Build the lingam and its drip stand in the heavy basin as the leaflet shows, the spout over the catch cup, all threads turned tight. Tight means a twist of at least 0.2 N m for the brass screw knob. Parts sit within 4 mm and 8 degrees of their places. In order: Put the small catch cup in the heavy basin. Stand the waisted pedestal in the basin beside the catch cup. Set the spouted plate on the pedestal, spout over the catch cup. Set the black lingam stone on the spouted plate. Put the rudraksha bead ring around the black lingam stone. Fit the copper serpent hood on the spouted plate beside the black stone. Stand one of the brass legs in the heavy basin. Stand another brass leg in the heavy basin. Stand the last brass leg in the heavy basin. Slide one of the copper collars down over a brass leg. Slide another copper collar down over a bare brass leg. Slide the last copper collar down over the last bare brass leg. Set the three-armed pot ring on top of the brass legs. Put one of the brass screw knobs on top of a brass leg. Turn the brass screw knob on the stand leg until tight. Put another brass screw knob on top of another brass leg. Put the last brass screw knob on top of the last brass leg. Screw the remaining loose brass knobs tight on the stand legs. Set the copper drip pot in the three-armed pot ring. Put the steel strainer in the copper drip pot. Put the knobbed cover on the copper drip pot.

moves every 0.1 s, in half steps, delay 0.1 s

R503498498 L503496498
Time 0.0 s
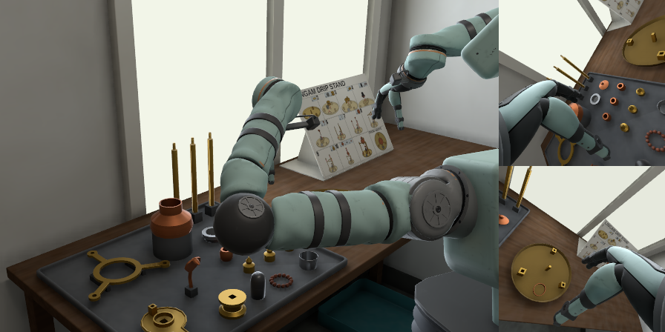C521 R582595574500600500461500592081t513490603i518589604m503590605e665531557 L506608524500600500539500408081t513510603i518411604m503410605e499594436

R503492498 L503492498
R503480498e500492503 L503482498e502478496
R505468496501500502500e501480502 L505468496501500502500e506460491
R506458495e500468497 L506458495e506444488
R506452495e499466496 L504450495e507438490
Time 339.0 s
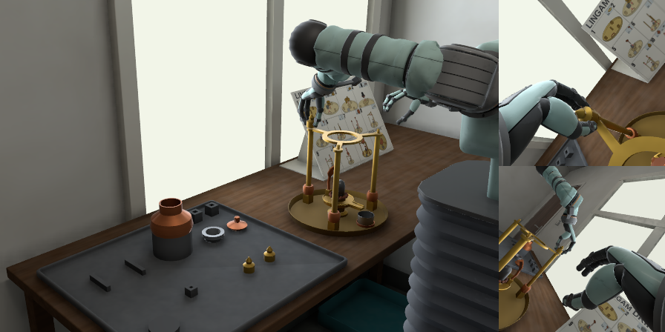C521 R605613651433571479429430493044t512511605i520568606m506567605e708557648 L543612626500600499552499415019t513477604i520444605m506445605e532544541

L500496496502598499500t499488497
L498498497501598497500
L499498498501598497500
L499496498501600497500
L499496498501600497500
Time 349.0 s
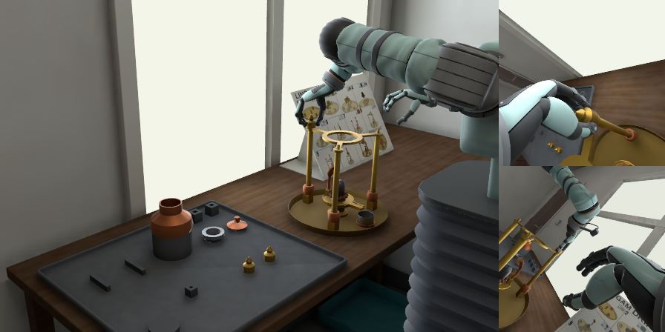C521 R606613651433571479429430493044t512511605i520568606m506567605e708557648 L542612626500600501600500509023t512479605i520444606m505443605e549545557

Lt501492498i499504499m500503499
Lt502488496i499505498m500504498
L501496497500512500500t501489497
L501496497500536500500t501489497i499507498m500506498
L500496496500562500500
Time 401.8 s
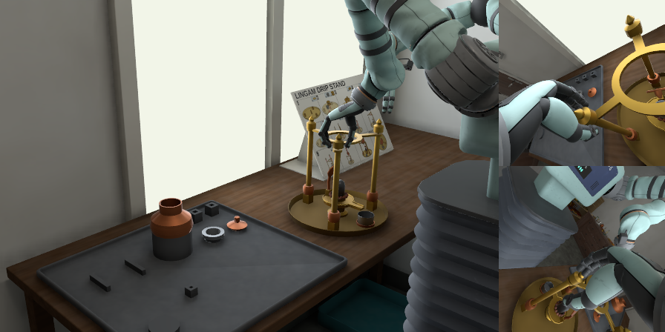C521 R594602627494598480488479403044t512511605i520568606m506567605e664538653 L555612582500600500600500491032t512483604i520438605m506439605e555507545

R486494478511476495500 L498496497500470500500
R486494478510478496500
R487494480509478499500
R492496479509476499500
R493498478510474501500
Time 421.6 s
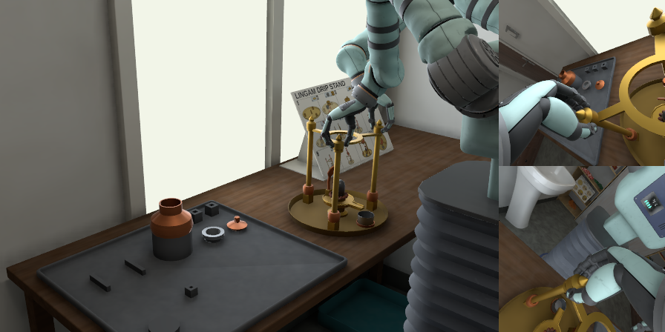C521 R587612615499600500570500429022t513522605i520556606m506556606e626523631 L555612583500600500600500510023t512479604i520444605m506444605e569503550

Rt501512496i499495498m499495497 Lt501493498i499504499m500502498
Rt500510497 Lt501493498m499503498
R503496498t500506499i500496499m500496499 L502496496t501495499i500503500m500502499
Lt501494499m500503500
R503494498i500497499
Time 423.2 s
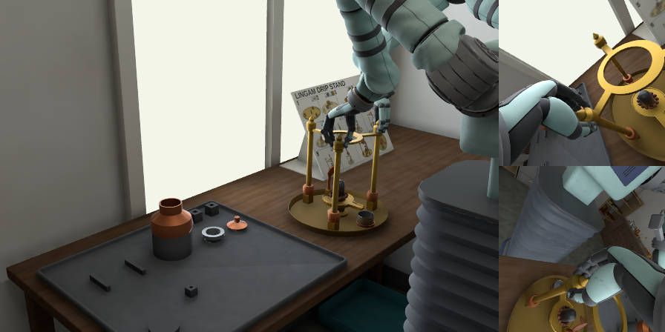C521 R587612615500600500501500400019t512523604i520554606m505556606e638522639 L556612583500600498580499439019t513477604i520445605m505446605e549506538

R501496497501604502500 L497498495504600500500
R503496498499604503500i499496498 L500498496503600498500e458518420
R503496501499604503500 L501498497502602499500
R500496500498602501500 L500498500500602500500
R500496500500602500500t501511497m500494498 L500498500500602500500
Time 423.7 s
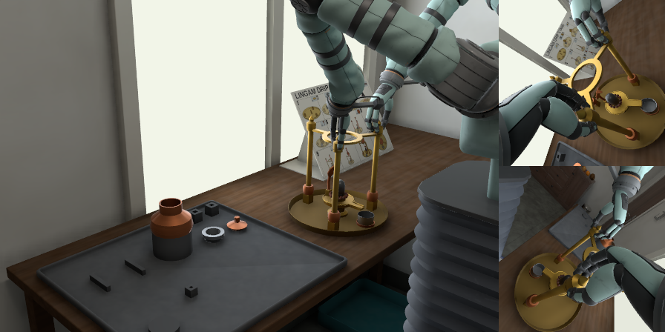C521 R587612615500600500417500445019t512523605i520554605m506556605e651514641 L555612582499600500495500400019t513477604i520445605m505446605e529515515

R502496499503602501500t502512497i499495499 L500496500501602497500e525480539
R502496499501602502500e471490481 L499496498499602498500
R499496498501602502500e469514496 L498498497498602501500
R502496499502604499500e460528500 L502496499500602500500e495536537
R503496498502596499500t501507498i500497499m499496498e449526490 L502498499499594498500t500493498i500504499m500503499e480554525
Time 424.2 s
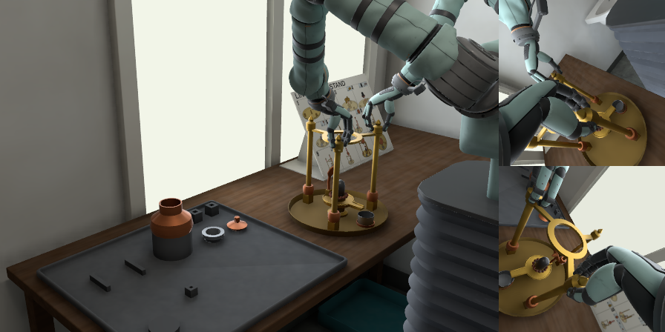C521 R587612615499600499408500539019t513523605i520554605m506555606e646510637 L555612582500600501415500448019t513477604i520445605m505446605e534512523

R501496494502582499500t500501500i500499500m500499500 L498498497498580501500t500499500i500501500m500501500e486550526
R501496494502546499500t500499500i500501500m500501500 L498498497498544501500t500501500i500499500m500499500
R501496494502486499500t500499500i500502500m500502500 L501498497500488500500t500502500i500499500m500499500
R502498496500438500500t500499500i500503500m500503500 L503498498500440500500t500502500i500498500m500498500
R503498501500412500500t500498500i500503500m500503500 L503496501500412500500t500503500i500497500m500498500
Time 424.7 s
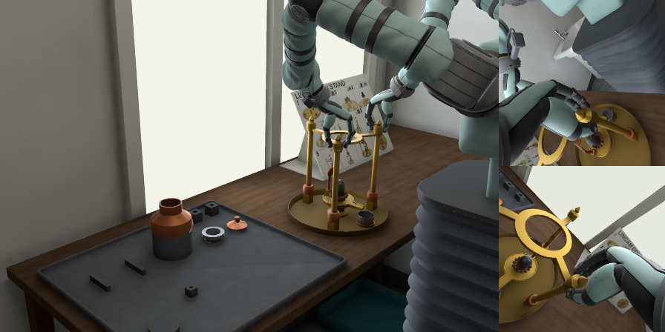C521 R587612615501600500426500567023t513521605i520556605m506557606e638513634 L555612582500600500402500479023t512479605i520443606m505444606e531520527

R503498501500400500500t500495500i500505500m500504500e577516543 L504496502500400500500t500504500i500496500m500494500
R502498499498396501500e559498522 L503496501500398500500m501495500
R502496499498394501500t500498500i500503500 L500496500502396499500m501497500
R501496497499394503500 L499496498503396501500
R499496498499394503500 L498496497501396502500
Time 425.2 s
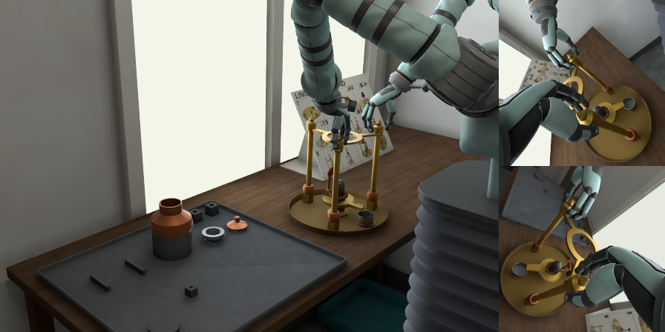C521 R587612615500600501402500480032t513517605i520561606m506562606e654514642 L555612583501600500459500409032t512483605i520439606m505438606e531513517

R502496499500394500500e452488474 L498498497500396500500
R502496499499394498500 L499498498500396500500e513502535
R503498498499394498500e461534501 L501498497499398503500e505518542
R504498500500394500500e470554517 L500498496499398503500e508526550
R504498502502396499500 L501498494498398501500
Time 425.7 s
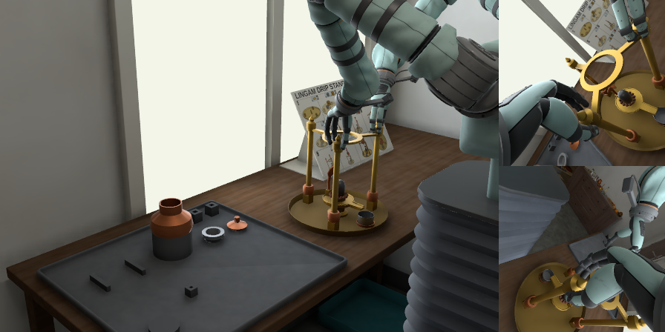C521 R587611614499600500464499407032t513517605i520561606m506562606e644514638 L555612583501600500552500415032t512483605i520439606m506438606e535512524

R504498502502398499500 L502498496498398501500
R502498499501402497500 L502496496499402503500
R501498497501408497500t500506500i500495500m500495500 L505498492497408502500t500495500i500505500m500505500e638450590
R502498496502418499500t500507500i500494500m500494500 L501498494497418502500t500494500i500506500m500506500e667442583
R505496497500434500500i500494500m500494500 L500490500500436504500t500494500i500506500m500506500e615474550
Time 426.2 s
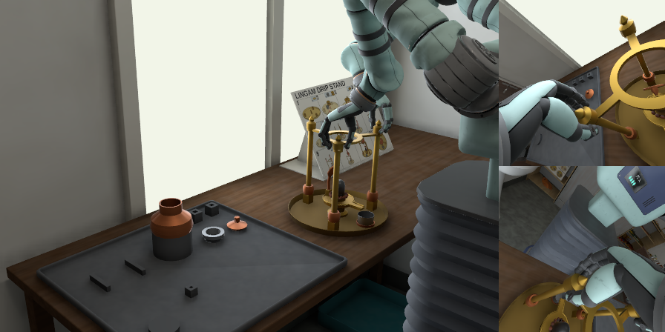C521 R587612615500600500552500415027t513520605i520559606m506559606e630522634 L555613582501600500599499488028t512481605i520441606m506441606e554507544

R503496498500464500500t500503499i500498499m500498499 L502492499501464502500t500499500i500501500m500501500e546496520
Rt500507498i500498499m500497498 Lt501495499i499503499m500503499
R498498497502498499500t500512497i499496499m499495498 Lt501490497i499505498m500505497
Rt500512497i499495499m499494498 Lt502487496i499506498m499506497
Ri499495499m500493498
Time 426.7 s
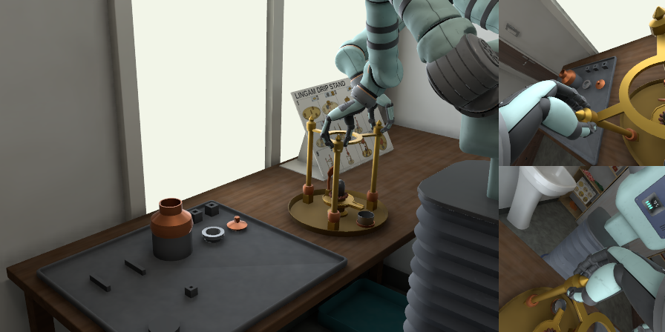C521 R587612615500600500570500429019t513524604i520555605m505557605e625523630 L555612582501600500599499510020t512477604i520445605m506444605e569503550

Rt500509498 Li499506499m500506498
Rt500507498i500497499m500495498 Lt501489497
hold
Rt500508498
R501496497500520500500m500496499e517510520 L501496497500520500500t500492498i499504498m500505498
R501496497500550500500 L501496497500548500500t500493499i499504499m500505499
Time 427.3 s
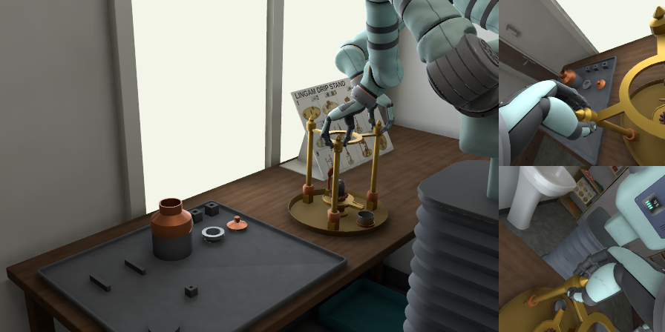C521 R587612615500600500570500429019t513523604i520554605m505556605e625523630 L555612582500600500599500510020t513477604i520445605m506444605e569503550

R502496499500576500500 L503496498498574501500e441500467
R503498498500592500500 L503498498500592500500t499491498e377524438
R502498496500602500500t502510497i499496499m500494498 L502498496502600499500t499489497i500505499m499505498e333556405
R498496497500604500500t502511497m500493498 L500498496502600499500t499488497e339576385
R498496497501604502500t502512497 L495498496502600499500m500506498
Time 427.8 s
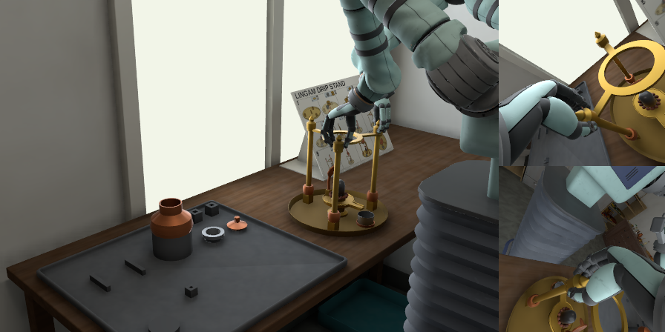C521 R587612615500600500505500400019t512524604i520554605m506556605e639522640 L556612583500600499582499442019t513477604i520446605m506444605e546508537

R501496497499604503500i499495499 L497498495502602499500
R502496499499604503500 L501498497502602499500
R503496501498602501500 L502498499501602497500
R502496499498602501500 L502498499501602497500
R500496500500602500500 L499496498502602499500
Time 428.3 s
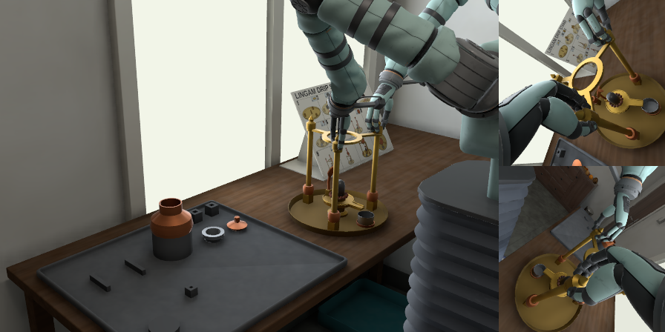C521 R587612615500600500419500441019t513524604i520554605m506556606e652513641 L555612582499600499499499400019t513477604i520446605m506444605e529515515

R500498500502602499500 L499496498502602499500e526482540
R500496500503602501500e464494480 L499498498499602498500
R499496498503604501500e465518497 L499498498497602499500e506520543
R500498500500602500500t501511497i499496499m499494498e456530497 L502496499498602501500t498491497i499504499m499505498e489544531
R503498498502592499500t501505499i500498500m500497499e446518482 L499498498498590501500t499496499i500502499m500502499
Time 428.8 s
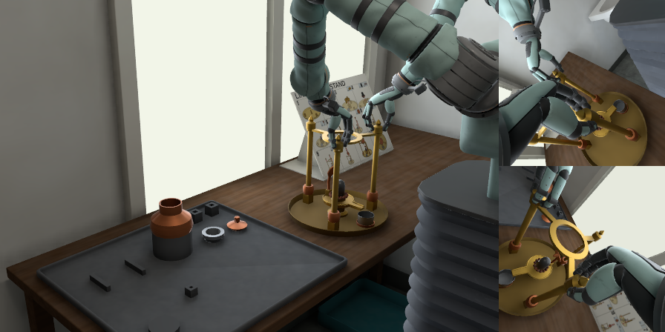C521 R587612615500600500407500536019t513524604i520554605m506556606e645511637 L555612582500600501417500444019t513476604i520446605m506444605e534513524

R501496494502576499500t500499500i500501500m501500500 L499498498500574500500t500501500i500499500m501500500e492542529
R501496494502528499500i500501500m500501500 L501496497500528500500m501500500
R501498497502470499500t500498500i500502500m500502500 L499496498498472501500t500502500i500498500m500499500
R503498498500428500500t500498500i500502500m500503500 L504498500498432501500t500502500i500498500m500498500
R504496500498406501500t500497500i500504500m500504500e580516551 L506498501500410500500t500504500i500496500m500496500
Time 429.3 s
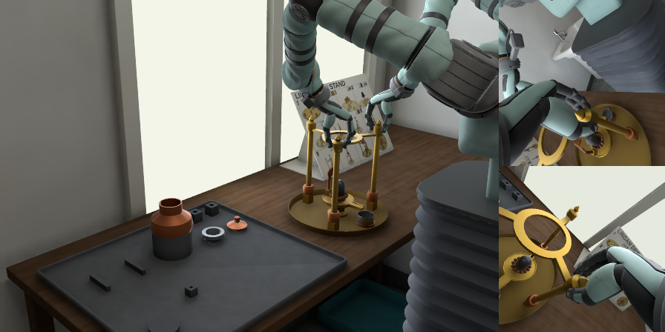C521 R586612615501600500428500570023t513521605i520555605m506557606e639513635 L554612582500600500402500481022t513478604i521444605m506442606e531520526

R504498502498396501500t499495500i500505500m500504500 L504496502502400499500t500504500i500495500m500495499
R502498499501394502500t500497500 L502496499502398499500m499497499
R499498498501394502500t500498500m499501500 L501496497500398500500t499502500m499499500
R499496498498396501500i500501500 L499496498500398500500m500501500
R501494497498394501500e464478473 L499498498501396502500m500501500
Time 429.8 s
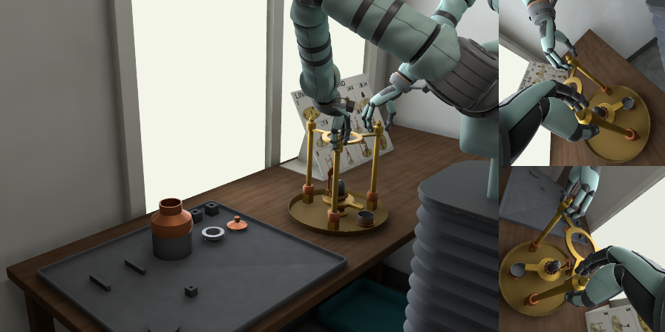C521 R587612615500600501401501483032t513517605i520561605m506562606e654514642 L555612582500600499455500410032t513482604i521439605m505437605e532512517

R502496499500394500500 L501498497501398502500i499500500
R503498501499396498500e453516490 L501498497501398502500e513506539
R503498501499394498500e465542508 L502498499501398502500e509518547
R504498502502394499500e465554513 L503498498498398501500e520518561
R504500502502396499500 L503498498498398501500e553494580
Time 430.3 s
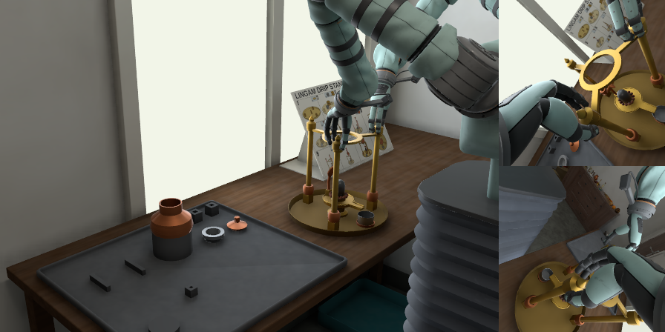C521 R587612614499600500461500408032t513517605i520561605m505562606e644515639 L555612582501600501549500413032t513483604i520439605m505438605e535512525

R503498501502400499500 L503498498499404503500
R503496498502404499500 L503498498499408503500e582480576
R502498496501412497500t500506500i500495500m500494500 L504498495498414501500t500495500i500505500m500505500e636454579
R501498497501422497500 L502496496498424501500e647456570
R504496500500442500500i500495500m500494500 L504492502501442502500t500495500i500505500m500505500e593484542
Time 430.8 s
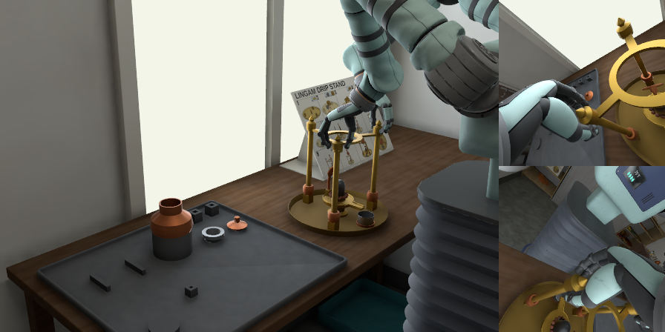C521 R587612615500600500549500413030t513518605i520560605m505561606e630523634 L555613582501600500599499484030t513482604i520440605m505439605e557506545

R502496499500470500500t500501500i500499500m500498499 L504494502501470502500t501500500e538500519
Rt500505499i500498500m500498499 Lt501496499i500502499
Rt500510497i499497499m500496498 Lt501491498i500504499m500503499
Rt500512497i499495499m500494498 Lt500494498i500502499m500501499
Lt500496499
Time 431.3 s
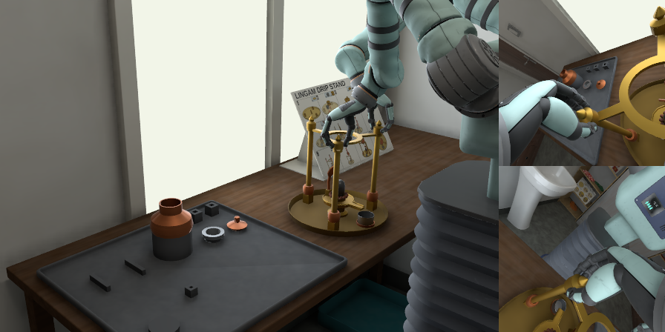C521 R587612615500600500571500429020t513523604i520555605m505556605e625524630 L555612582500600500599500511022t513478604i520444605m505444605e570503551

R503496498500504500500i500495498m500492497 L501496497500504500500t500495499i499503499m500502499
R503496498500526500500t500507498i500497499m500494498 L501496497500526500500t500494499m500503499
R502498496500554500500 L501496497500554500500t500492498i500504499m500504499
R501496497501580502500 L502498496500578500500e429504463
R502496499501596502500t501509498e564496545 L504498495499594498500t500490498i500505499m500504499e360532430
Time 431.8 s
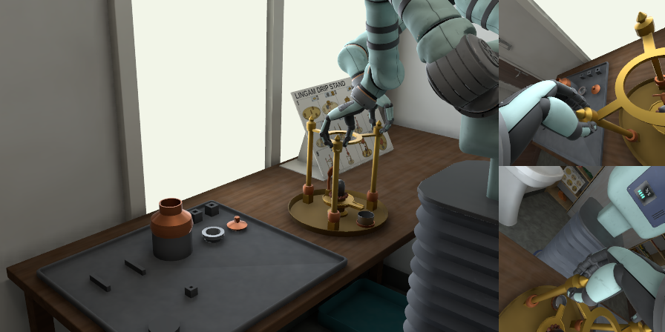C521 R587612615500600500554500416019t513523604i520554605m505556605e629524634 L555612583500600500599500490021t513477604i520444605m505444605e568502549

R501496497500602500500t501511497i499497499m500494498 L502498496501600497500i499505499m500505498e328562398
R498496497500604500500t501512497i499496499m500493498 L498498497502600499500t500490497e346576382
R498496497498604501500 L495498496503600501500t500489497i499505499m500506498
R501496497498604501500 L498498497502602499500
R504496500500602500500 L502498499502602499500e470506434
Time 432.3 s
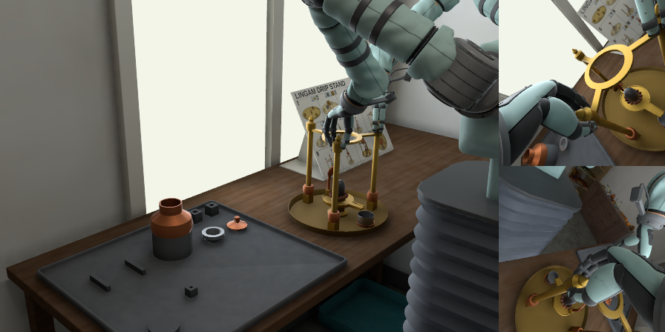C521 R587612615500600500462500408019t513523604i520554605m506555605e646519642 L555612582499600499551499414019t514477604i520445605m505445604e533515524

R503496501501602502500 L502498499502602499500
R500496500501602502500 L499498498501602497500
R500496500500602500500 L499496498501602497500
R500496500500602500500 L499496498500602500500e520490539
R500496500501604502500e468502487 L500498500500602500500
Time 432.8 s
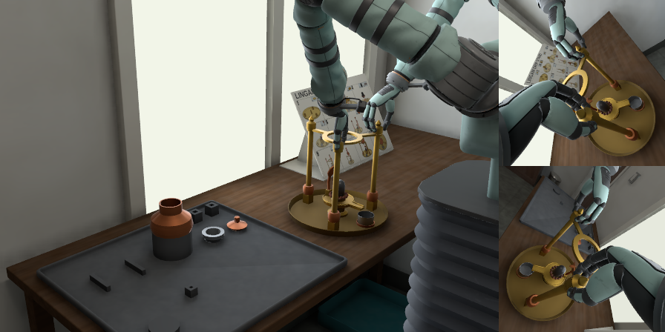C521 R587612615500600499402500481019t512523604i520554605m506556605e650510638 L555612582500600500458500409019t514477604i520445605m506445605e532512517

R501496497503604501500e465526501 L501498497499602498500e503526541
R502498496502600499500t502509498i500497499m499494498e454534499 L502496499497600499500t499491498i499504499m500504499e491544534
R502498496502588499500t501503499i500499499m500498499 L499498498498588501500t500497500i500502500m500502500
R501496494502568499500t500499500i500501500m500501500 L499498498498568501500t500501500i500499500m500499500
R500496496503516501500t499499500 L501498497500516500500i500499500e490522504
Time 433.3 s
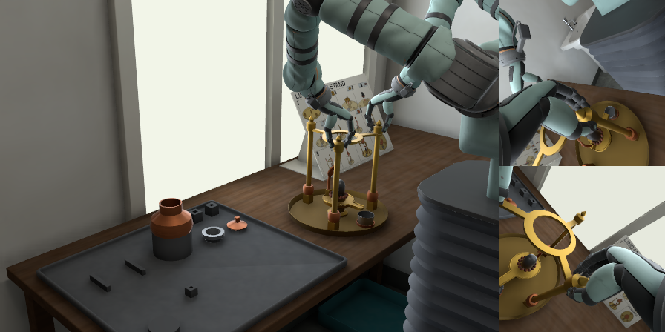C521 R587612615500600500427500569019t513523604i520554605m505556605e639513635 L555612582500600500402500480020t514477604i520444605m506444605e532519527

R501496497501460502500t499498500i500502500m500502500 L503498498500462500500t500502500i500498500m500499500
R503498498500424500500t500498500i500502500m500502500 L504498500500426500500t500503500i500498500m500498500
R504498500500404500500t500496500i500505500m500505500 L504496502500406500500t500504500i500497500m500496500
R503498501500396500500t500496500 L503496501500398500500
R502498499498394501500t500497500e544490510 L502496499500398500500i500498500
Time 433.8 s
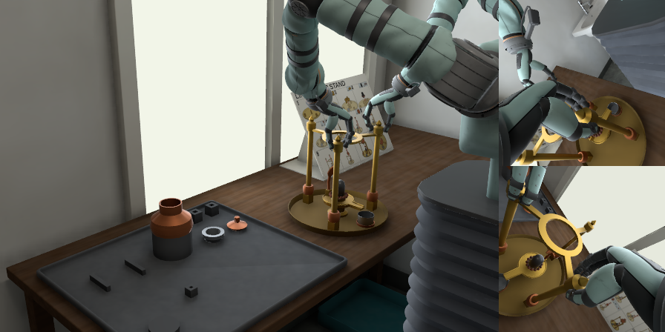C521 R587612615501600501408500538026t513520604i520558605m506559606e648516641 L555612582500600500416500446027t514480604i520441605m506441605e530517521

R499496498498394501500t500499500i500502501 L502496499502398499500
R499496498498394501500 L499496498503396501500t499501500i500499500
R499496498500394500500 L498498497501398502500i500499500
R502496499500394500500 L501498497500398500500
R502496499500394500500e456522495 L502498499500398500500e510510538
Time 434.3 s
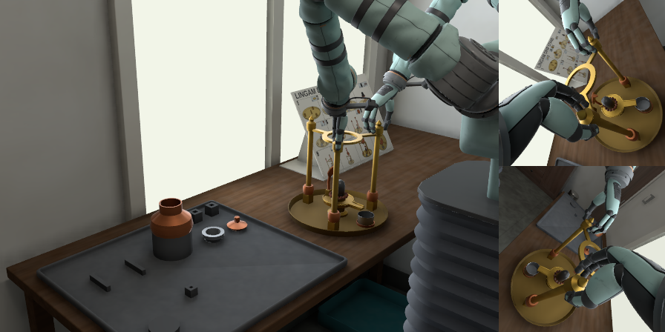C521 R587612615500600501418500443032t513517604i520562606m506562606e649511639 L555612582500600500497500400031t513482604i520439605m506439605e533510519

R504498500499394498500e468548513 L502498499499398503500e506524546
R506500501501396497500e468558516 L502498499499398503500e509528556
R504500502502398499500e454552503 L503498498498400501500
R503498501500412500500 L504498495498414501500e549496569
R502496499501430497500 L503496498499432503500
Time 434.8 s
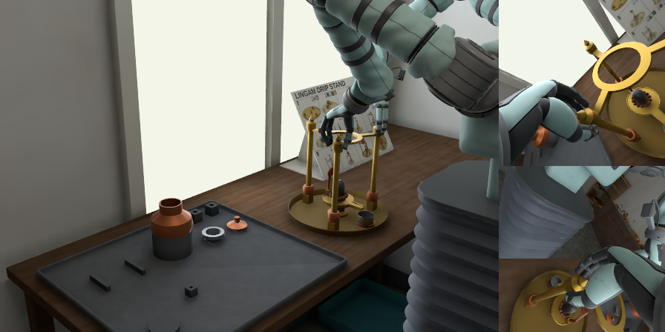C521 R587612615499600500502500400032t513517604i520562606m506562606e639521639 L555612583501600500580499440031t513482604i520439605m506438605e538513532

R502496496502438499500 L505498497498440501500e572474556
R502498496500438500500t500505500i500494500m500494500 L504500495498440501500t500495500i500505500m500505500e642440573
R502498499500434500500 L502494499499436503500e654448566
R504496500502446499500t500505500i500493499m500494499 L502490503501446502500i500505500m500505500e596480538
R502498499502474499500t500504500m500496499 L503494501500472500500t501500500i500501500m499500500
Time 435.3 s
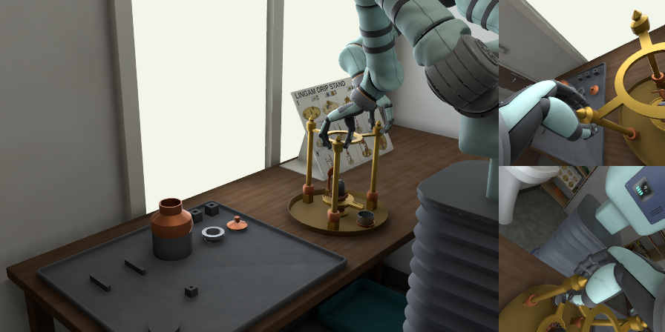C521 R587612615499600500561500421025t513520604i520557606m506558606e628524633 L555612582500600500600500498025t513480604i520442605m506442605e565504549

R498498497t500502499m500498499 Lt501496499i500502499m500501499
Rt500507498i499497499m500497499 Lt501491498i499504499m500503499
Rt501511497i499495499m500495498 L499498498t500492498i499503499m500503499
R501496497500500500500 L502498499501500502500t500495499
R502496499500502500500t500506499i500496500 L502498499501502502500t500494499
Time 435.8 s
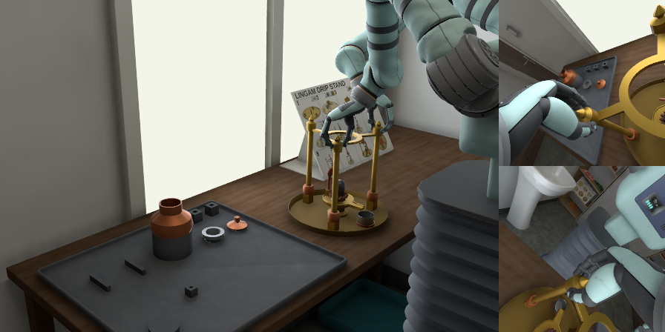C521 R587612615500600500570500429019t513523604i520554605m506556605e626524631 L555612582500600500599500510021t513477604i520444605m505444605e570503551

R502496499500526500500i500497499m499496499 L501498497500526500500i500503499
R501496497500556500500 L501498497500554500500t500493498i500504499m500504499
R501498497501578502500t501507498 L501498497500578500500t500492498i500505499e425502460
R501498497501594502500 L501498497499594498500t500491498m500505499e382518438
R500496496500602500500t501509498i499496499m500495498 L498498497502600499500t500490498i499506499
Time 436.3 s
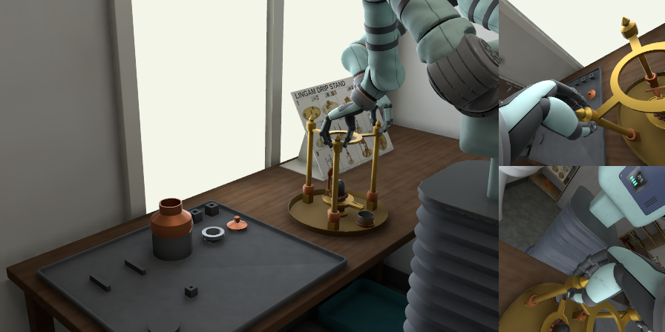C521 R587612615500600500539501408019t512523604i520553605m505556605e632524636 L555612582500600499596500473020t513477604i520444605m505444605e563503546

R501496497498604501500t501510498m500494498 L500498496502600499500m500505498
R501496497498604501500i499495499 L502498496502600499500t500489497
R502496499498604501500 L501498497502602499500e433520422
R500496500500604500500 L499498498500602500500
R500496500500604500500 L499498498500602500500
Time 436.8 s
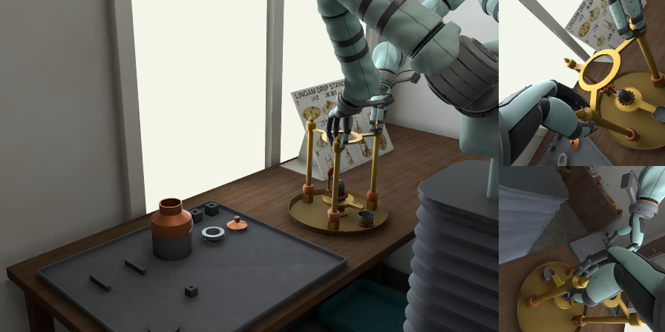C521 R587612615500600500445500417019t512523604i520553605m505555605e649517642 L555612583500600500534500406020t513477604i520445605m505445605e538508526

R499496498501602502500 L498498497501602497500
R499496498501602502500 L498498497501602497500
R502496499501602502500 L499498498500602500500
R500496500501602502500e469502489 L499498498500600500500
R500496500500602500500e466522498 L500498500499600498500
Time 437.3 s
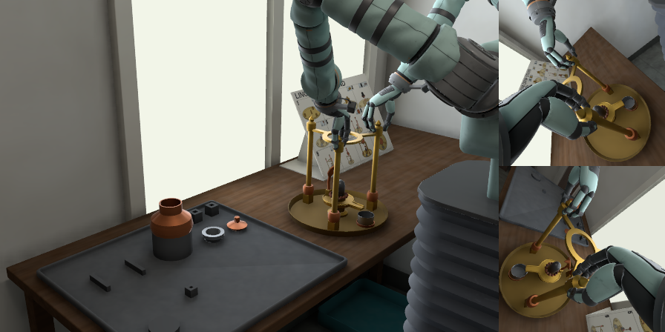C521 R587612615500600499400500501019t512523604i520552605m505555605e649510638 L555612582499600500441500419019t513477604i520445605m505445605e531514518

R503498501502600499500t502509498i499497499m500495499e454528494 L500498500499600498500t500492498i500504499m500504499
R503498501502590499500t501503499i500499499m500498499e450524489 L500498500500588500500t500497500i500502500m500502500
R503496498502572499500t500499500i500501500m500501500 L502498499500568500500t500501500i499500500m500501500
R503496498502530499500t500499500e476504489 L502498499498516501500t500502500i500499500m500499500
R503496498503486501500t500498500i500501500m500502500 L502498499500462500500t499502500i500499500m500498500
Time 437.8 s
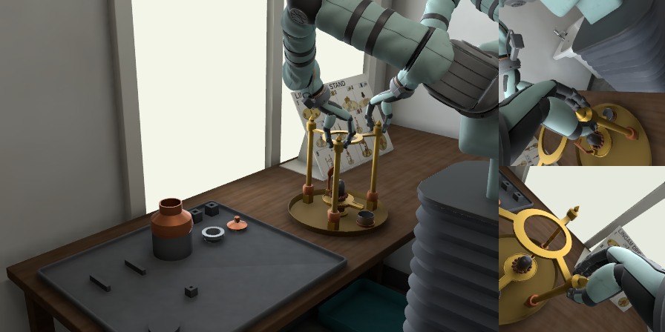C521 R586612615500600499436500577021t512521604i521554605m506556605e637514634 L555612582500600501400500491021t514477604i520443606m505444605e530522527

R504498500501460502500t500498500i500502500m500502500 L504498500500426500500t499502500i500498500m500498500
R503498498500448500500t500495500i500506500m500505500 L504498500500406500500t500504500i500497500m500497500
R502498499500446500500t500497500i499507500m500504500 L503494501500398500500
R503498501500446500500t501498500 L503494501502396499500t500503500i500498500
R503498501500444500500i500502500e543504520 L503496501502398499500
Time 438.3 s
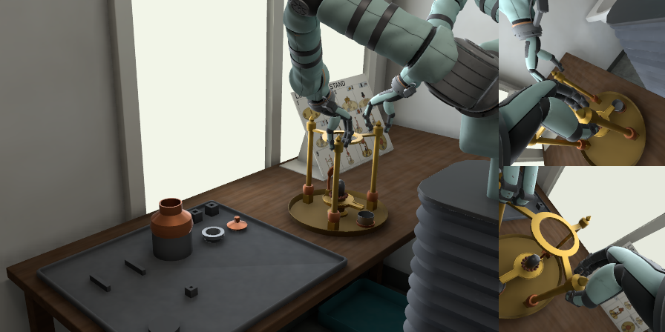C521 R587612615500600500415500552030t512517604i520559605m506561605e646518641 L555612582500600499428499431029t513481604i520440606m505440605e530516518

R502498499500444500500 L500496500500398500500m500499500
R502496499498446501500 L499496498501396502500
R502496499498446501500 L500496500501396502500
R502496499500446500500 L500498500501398502500e510512538
R502496499500446500500 L501498497501398502500e494536535
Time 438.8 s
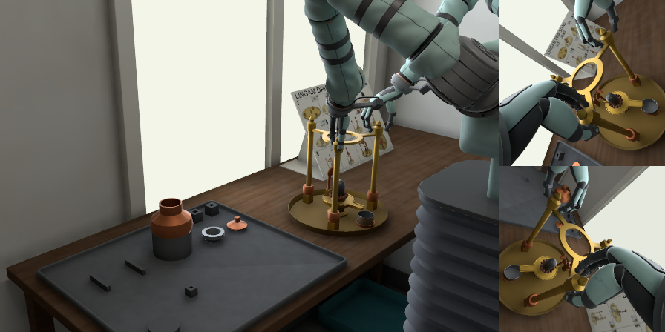C521 R587612615500600500400500502032t513517604i520562605m506562605e655517645 L555612583501600500517500401031t513483604i520439606m505439605e536509522

R501498497499446498500 L500498496498398501500t499500500e509528551
R499498498499448498500 L500498496498400501500
R502496499500454500500 L502498496499414503500
R504496500500462500500 L504498500499430503500
R503498498500466500500 L508500497498436501500e590466563
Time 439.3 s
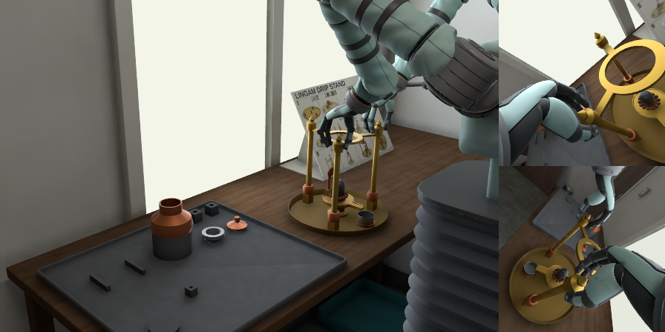C521 R587612615500600501411500454032t513517604i520562605m506562605e651511640 L554612582500600500588500453032t512483604i520439606m505438605e542512536

R501498497500468500500e482504495 L504498495498436501500e648442572
R502498499499466498500 L499492498499434503500e639458558
R503498498499474498500 L501492502501450502500e578488533
L501496502500476500500
L498498497500494500500
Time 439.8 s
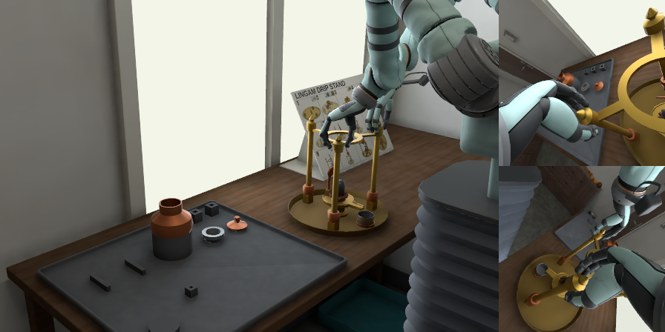C521 R588612615500600500430500429032t513517604i520562605m506562605e646511637 L555612582500600500600500508032t512483604i520439606m505438605e569503550

R497496495 L497498495
Rt500501500m500499500 Li500502500m500501500
Rt500505500i500495500m500495500 Lt500495500i500506500m500505500
Li500506500
Rt500505500i500495500m500495500 Li500506500m500505500
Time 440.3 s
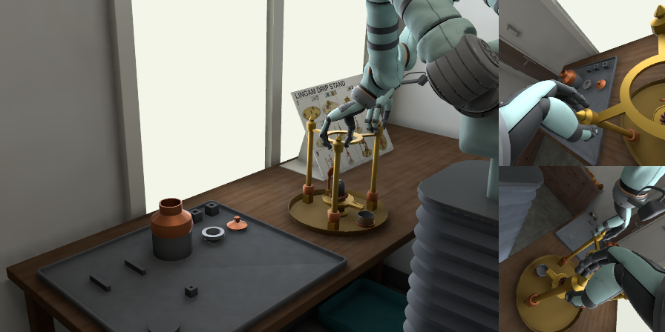C521 R587612615500600500430500429030t513518604i520560605m505560605e646511637 L555612582500600500599500511029t512482604i520441606m505440605e570504551

R499498498t500504500i500495500m500495500 Lt500501500m500505500
Rt500504500m500499500 Lt501495499i500503499m500502499
Rt500504499i499499500m500497499 Lt502486497i499506498m500504498
Rt501512496i499496498m499494497 Lt502478493i498509496m500507496
Rt502519493i498492497m499490496 Lt502479493i498510497
